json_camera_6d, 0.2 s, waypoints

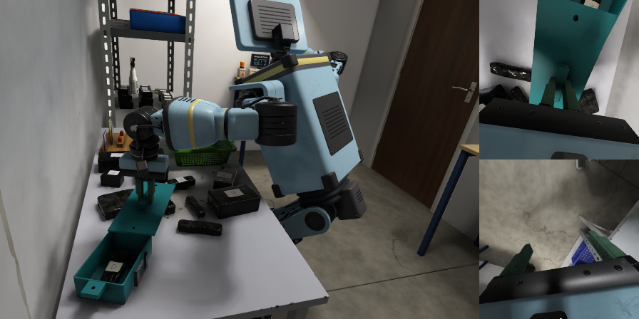R 171 -365 1727, -11 90 41, -58 28 -76, 110. L -246 102 828, -10 90 42, -100 -10 -2, 15. Base. Camera 1343, 11 -90 -41
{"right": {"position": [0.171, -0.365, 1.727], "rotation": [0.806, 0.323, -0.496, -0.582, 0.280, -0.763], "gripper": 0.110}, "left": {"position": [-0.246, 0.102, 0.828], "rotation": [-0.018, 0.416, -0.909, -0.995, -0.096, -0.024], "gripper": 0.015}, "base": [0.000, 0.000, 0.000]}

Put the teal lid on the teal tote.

{"right": {"position": [0.171, -0.365, 1.727], "rotation": [0.806, 0.322, -0.496, -0.582, 0.281, -0.763], "gripper": 0.110}, "left": {"position": [-0.231, 0.124, 0.784], "rotation": [-0.044, 0.408, -0.912, -0.994, -0.113, -0.003], "gripper": 0.000}, "base": [0.000, 0.000, 0.000]}
